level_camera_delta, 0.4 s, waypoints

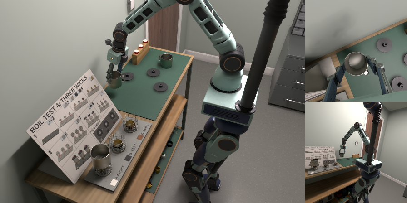R -199 868 1167, -21 97 12, 52 0 85, 75. Base. Camera 1004, 0 67 74, 100 0 0

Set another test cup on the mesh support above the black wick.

R524428469500500500490
